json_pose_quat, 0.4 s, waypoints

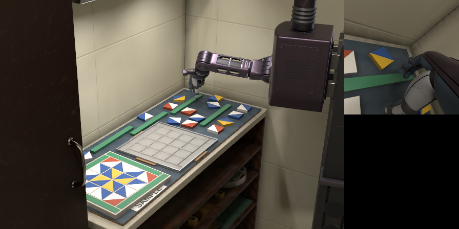R 488 -457 70, 0 -1 -100, 50 -87 1, 55, tips 13 6 105, 20 73 106, 5 73 105, -9 34 55, -18 32 50. Base. Camera -48 1500 933, 28 -86 -43, -95 -31 1
{"arm": {"position": [0.488, -0.457, 0.070], "rotation": [0.007, 0.967, 0.256, -0.001], "gripper": 0.055, "thumb": [0.013, 0.006, 0.105], "index": [0.020, 0.073, 0.106], "middle": [0.005, 0.073, 0.105], "ring": [-0.009, 0.034, 0.055], "little": [-0.018, 0.032, 0.050]}, "base": [0.000, 0.000, 0.000]}

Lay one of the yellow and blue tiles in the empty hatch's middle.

{"arm": {"position": [0.486, -0.456, 0.072], "rotation": [0.008, 0.967, 0.256, 0.000], "gripper": 0.056, "thumb": [0.013, 0.005, 0.105], "index": [0.020, 0.074, 0.106], "middle": [0.005, 0.074, 0.105], "little": [-0.018, 0.032, 0.051]}, "base": [0.024, -0.012, -0.005]}
